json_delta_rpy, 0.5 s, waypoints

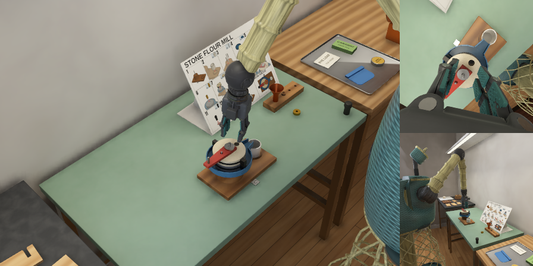R 628 -35 198, 7 0 -100, -99 -9 -7, 44. Base. Camera 116 1023 1299, 38 -62 -69, -87 -49 -3

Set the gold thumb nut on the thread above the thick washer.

{"arm": {"position": {"x": -23.4, "y": -118.3, "z": -4.6}, "rotation": {"roll": -7.6, "pitch": -10.6, "yaw": 26.8}}}
